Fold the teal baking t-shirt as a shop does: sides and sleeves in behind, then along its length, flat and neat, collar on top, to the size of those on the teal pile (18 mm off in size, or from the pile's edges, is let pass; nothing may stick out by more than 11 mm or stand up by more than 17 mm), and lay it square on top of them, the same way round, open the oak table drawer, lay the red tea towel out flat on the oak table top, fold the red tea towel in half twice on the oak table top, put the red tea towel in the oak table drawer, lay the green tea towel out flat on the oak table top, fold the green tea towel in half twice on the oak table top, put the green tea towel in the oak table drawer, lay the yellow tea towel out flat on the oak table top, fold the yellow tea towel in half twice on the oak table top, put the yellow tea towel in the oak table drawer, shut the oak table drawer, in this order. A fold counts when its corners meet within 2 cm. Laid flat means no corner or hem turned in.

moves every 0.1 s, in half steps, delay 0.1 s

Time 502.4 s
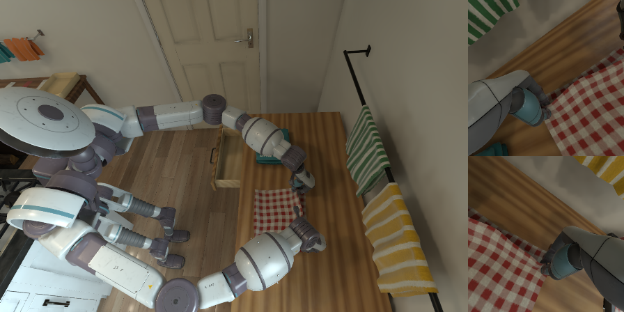C554 R542763313465594504593535492000t520551653i529566656m505564654e436686259 L544764380465594503407465508000t522449652i529431654m506434652e452686455

R508504498 L509510501
R516510498 L517516499
R519514500 L518520497
R520516499 L518518497
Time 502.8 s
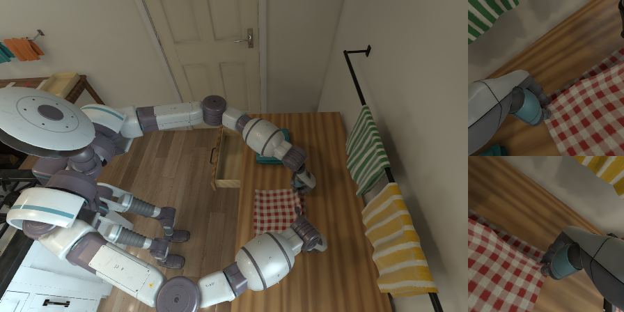C554 R544764313466594504593535492000t520551653i529566656m505564654e436687261 L546766380465594503407465509000t522449652i529431654m506434652e453687453

R520516499e509500523 L517518499
R519516500 L518516497
R519516500 L517516499
R517516499 L517514499
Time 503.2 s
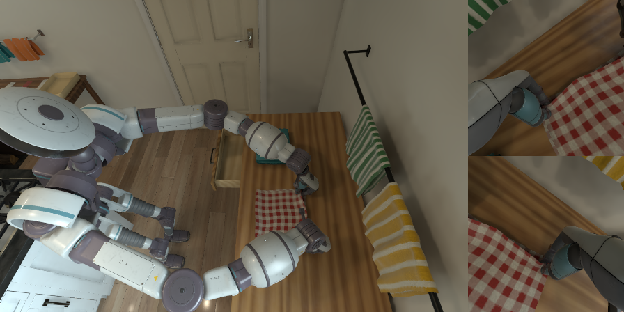C554 R549767312465594504593535492000t520551653i529566656m505564654e439688268 L550770380465594503407465508000t522449652i529431654m506434652e454689447

R510510499 L511510498
hold
hold
L499498502
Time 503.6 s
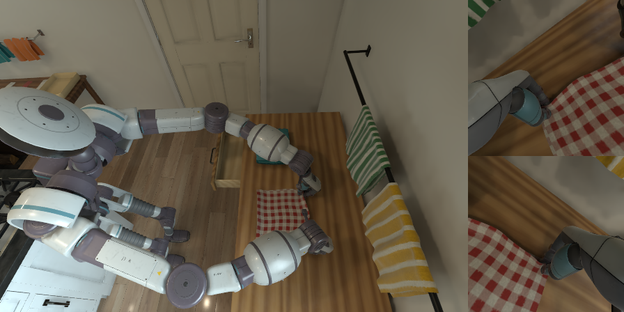C554 R551769312465594504593535492000t520551653i529566656m505564654e440689270 L552772379465594503407465508000t522449652i529431654m506434652e454690445

hold
hold
hold
hold
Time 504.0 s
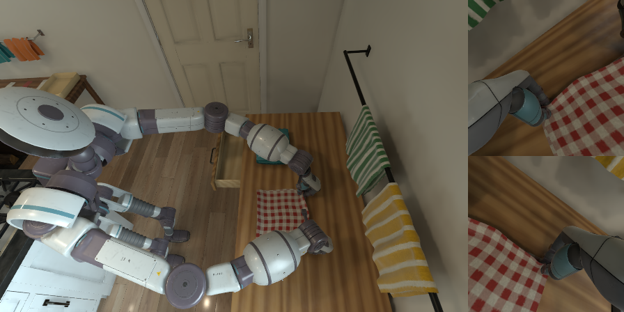C554 R550769312466594504593535492000t520551653i529566656m505564654e440689270 L552772380465594503407465509000t522449652i529431654m506434652e454690445

hold
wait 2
L497500501
L493502503
R497502501 L490502505
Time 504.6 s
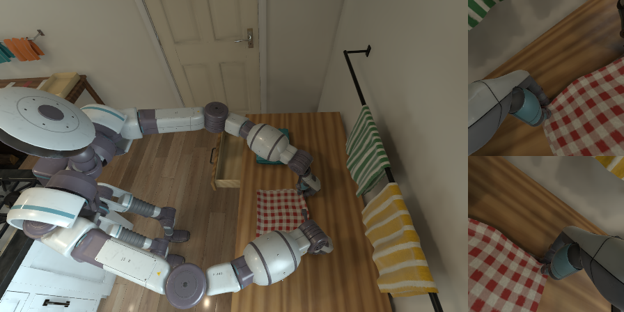C554 R550769312466594504593535492000t520551653i529566656m505564654e440689269 L552772380465594503407465508000t522449652i529431654m506434652e454690446

L491502506
hold
L498502499
hold
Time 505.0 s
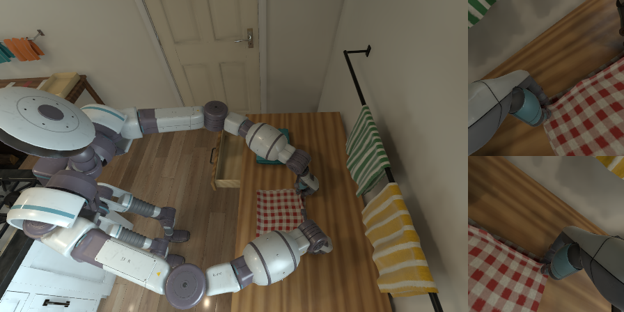C554 R550769312466594504593535492000t520551653i529566656m505564654e439689269 L550772380466594503407465508000t522449652i529431654m506434652e453690448

hold
hold
R500502500499500494500t503517494i500485495m501496498 L502500501500500496500t501488496i500510496m500501500
R503504499499500490500t502510497i500491497m501498499 L504502500499500490500t501496499i500505498m500498501
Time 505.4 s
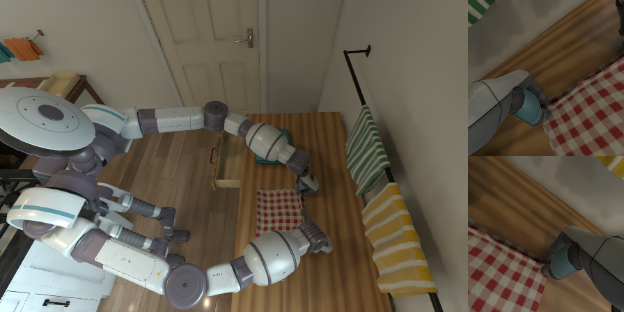C554 R550770312466594503594534492000t520551653i529566656m505564654e439689269 L550772380466594503406466508000t522449652i530431654m506434652e453690448

R503506499500500488500t501499499i500502499m501504500 L504504500499500487500t500506501i500497500m500494502
R503504499499500487500t500501500i499500499m500501500 L504502500499500487500t500507501m500495502
R503504499499500487500t501497500i500503499m500504500 L506502499499498487500t500511501i500494500m500493501e496496517
R503504499499500487500t501498500i500502499 L506502499499500487500t500505501i500497501m500498501
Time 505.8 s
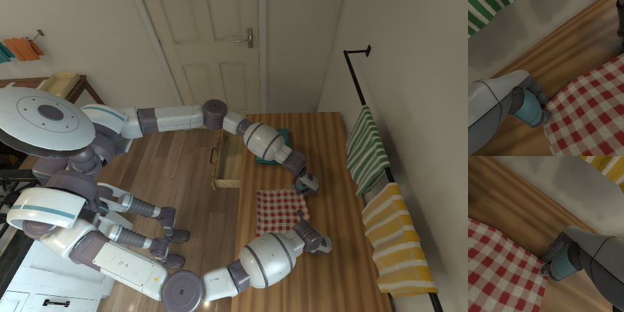C554 R551770312475597502596525491000t520549654i530567655m506566654e437690265 L552773380474597503404474509005t522454653i530429654m506429654e452691452

R504504500500500488500t501495499i500506498m500506500 L506502499498500489500t500505500i500496500m500495500
R504502500500500488500t501498499i500504499m500501500 L504502500499500490500t500502500i500498500m500498500
R504502500499500490500t500496500i500508500m500504501 L506500499499500490500t500505500i500494500m500495500
R504502500499500490500i500504501m500505501 L506500499499500490500t500502500i500497500m500498500
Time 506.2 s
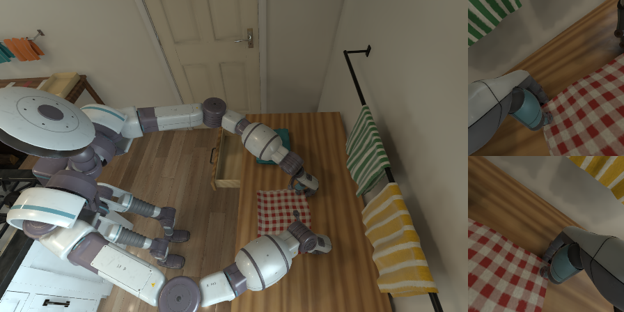C554 R552771312483599502598517491004t521545653i530571653m506570654e435690261 L553773380483598502402482509015t521460653i530424654m506424654e451691455

R506502499499500490500t500494501i500507502m500510501 L506502499499500490500t500504500i500496500m500496500
R506502499499500490500t500497500i500504501 L506502499499500490500t500502500i500499500m500498500
R506504499499500490500t500495500i500507501m500510501 L507502500498500489500t500505500i500495500m500495500
R506504499499500490500t500493500i500510500m500511500e495498490 L506500502499500490500t500507500i500493500m500493500
